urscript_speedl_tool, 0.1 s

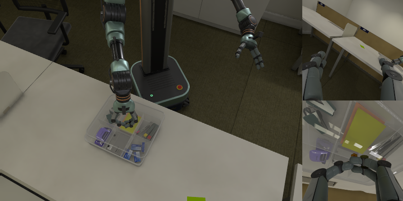R -105 931 453, 0 93 -38, 100 3 9, 0, tips 0 -7 128, 12 2 128, -12 4 130. L 491 859 777, -14 14 -98, -90 -43 7, 126, tips 0 75 145, 12 -74 147, -12 -74 147. Camera 1756, 1 85 53, 100 -1 0

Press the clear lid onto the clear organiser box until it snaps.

speedl(in_tool([-0.027, -0.020, 0.011, 0.00, 0.00, 0.00]), a=5) # right
rq_move(255) # right
set_thumb([0.000, 0.000, 0.000]) # right
set_index([0.000, 0.000, 0.000]) # right
set_middle([0.000, 0.000, 0.000]) # right
speedl(in_tool([0.000, 0.000, 0.000, 0.00, 0.00, 0.00]), a=5) # left
rq_move(0) # left
set_thumb([0.000, 0.000, 0.000]) # left
set_index([0.000, 0.000, 0.000]) # left
set_middle([0.000, 0.000, 0.000]) # left
